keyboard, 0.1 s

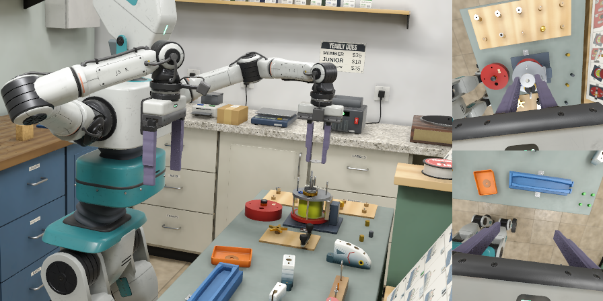R -119 383 1358, 0 100 0, -33 0 -94, 128. L 298 458 1864, 0 100 0, 95 0 -31, 35. Base. Camera 654, 1 23 97, 100 -5 0

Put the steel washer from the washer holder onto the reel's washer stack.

L> a5 s15 x4
